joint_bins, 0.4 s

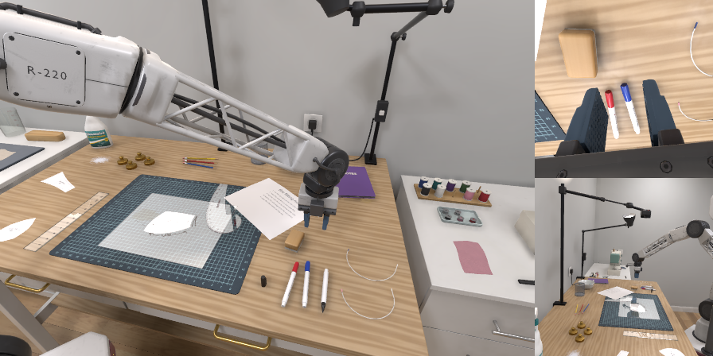R joints 1 -11 54 81 1 56 -47, 767 -9 116, 0 1 -100, 71 -70 -1, 36. Camera 384 -425 624, 41 73 -55, 86 -51 -3

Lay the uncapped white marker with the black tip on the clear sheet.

152 116 130 144 128 122 104 99
